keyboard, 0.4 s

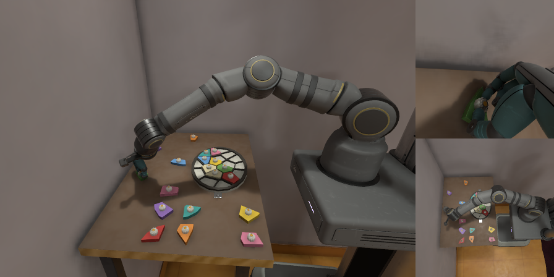R -224 430 568, -1 100 0, -59 0 81, 7, tips 14 24 91, 15 51 92, 5 36 62. Base. Camera 1289, -1 47 88, 100 1 0

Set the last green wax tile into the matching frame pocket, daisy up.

> d26 r29 w7 e5 x4 thumb 0 3 -1 index 0 -2 0 middle 0 0 -3
